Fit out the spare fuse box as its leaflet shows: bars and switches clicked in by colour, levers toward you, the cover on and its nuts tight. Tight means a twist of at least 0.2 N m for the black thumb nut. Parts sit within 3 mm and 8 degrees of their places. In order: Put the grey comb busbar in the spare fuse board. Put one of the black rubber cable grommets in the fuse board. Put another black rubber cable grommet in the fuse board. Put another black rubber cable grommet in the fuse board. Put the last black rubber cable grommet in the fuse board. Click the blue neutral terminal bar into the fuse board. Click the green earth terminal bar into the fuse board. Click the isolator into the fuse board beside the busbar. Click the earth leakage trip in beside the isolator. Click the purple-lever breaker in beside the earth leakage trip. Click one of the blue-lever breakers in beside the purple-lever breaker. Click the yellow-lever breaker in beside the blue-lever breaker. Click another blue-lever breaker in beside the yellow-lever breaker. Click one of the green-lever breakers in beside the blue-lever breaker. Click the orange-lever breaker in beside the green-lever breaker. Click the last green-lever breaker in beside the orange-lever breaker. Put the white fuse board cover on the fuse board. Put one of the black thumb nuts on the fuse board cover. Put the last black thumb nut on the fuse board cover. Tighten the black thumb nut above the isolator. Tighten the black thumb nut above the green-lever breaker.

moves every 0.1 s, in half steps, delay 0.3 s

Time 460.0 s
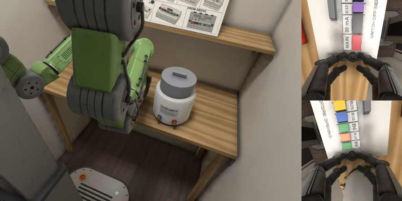C543 R499646413500600500545500589026t518479646i518521646m482521646r482479646e485600339 L437645437500600499464500407025t519522646i518480646m482479646r482521646e397605375

Ri500497500 L465498497500466500500
L471498498500484500500
L480498501500506500500
L490500499500512500500
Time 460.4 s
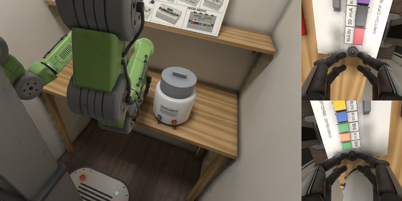C543 R499646413500600500545500589026t518479646i518521646m482521646r482479646e485600339 L431645438500600500479500402026t519521647i518479646m482479646r482521647e395605373

L496500499
hold
hold
Ri500498499 L501498478500470500500t500498500i500501500m500502500r500498500
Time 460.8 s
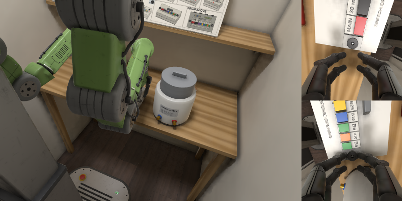C543 R499645413500600500545500589026t518479646i518521647m482521646r482479646e485600339 L428645438500600500478500402026t519521647i518479646m482479646r482521647e394605372

L504498459500442500500t500495500i500504500m500504500r500495500
L508498456500446500500t500495500m500504500
L512500468500468500500t500495500i500504500m500504500r500495500
L510500484500486500500i500504500m500504500
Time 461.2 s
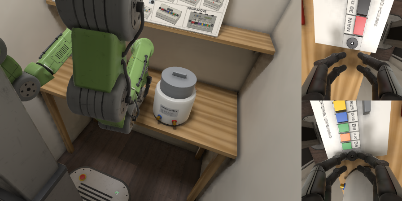C543 R499646413500600500545500589025t518479646i518521647m482521646r482479646e485600339 L428645436500600500492500400025t519520647i518479646m482480646r482520647e393605370

Lt500496498i500505498m500505498r500494498
Lt500489495i500516494m500516494r500484493
Lt500499500i500501500m500501500r500499500
Lt500496499i500506498m500507498r500494498
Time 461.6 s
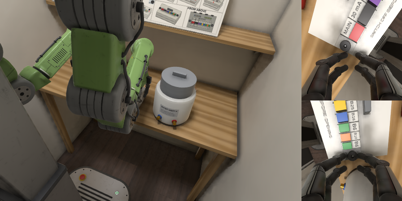C543 R499645413500600500545500589026t518479646i518521647m482521646r482479646e485600339 L430645431500600500513500401014t519515647i518484646m482485646r482515647e392606368

Lt500506503i500493503m500493503r500508503
L500498498500498500500r500506502
L511498507500494500500i500495503
L521500517500496500500
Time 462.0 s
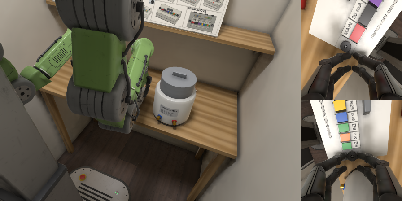C543 R499646413500600500545500589026t518479646i518521646m482521646r482479646e485600339 L430645431500600500513500401002t519509645i518491644m482492644r482508644e392606368

L514500526500528500500
L508498531500566498500i500495502
L513496535500588498500i500491503
Ri500496499 L519496536502594500500i500487504
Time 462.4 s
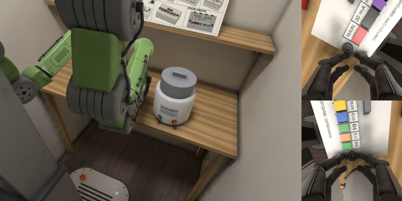C543 R498645413500600500545500589026t518479646i518521647m482521646r482479646e485600339 L431645433499600500514500401006t519514647i518492644m482486646r482514646e394605371

L527494533502594500500i500482506
L532494528500594498500i500478507
L534500515498592500500i500476508
L532502512500586500500i500488503
